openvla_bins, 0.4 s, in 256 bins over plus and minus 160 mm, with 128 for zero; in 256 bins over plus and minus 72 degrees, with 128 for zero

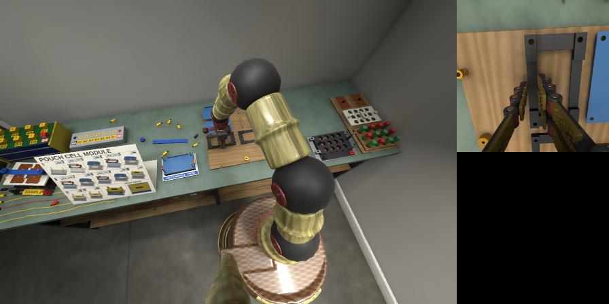R -37 -45 1032, 0 45 89, -20 -88 44, 17. Camera 942, 0 -45 -89

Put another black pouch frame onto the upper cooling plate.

123 106 73 128 128 128 18
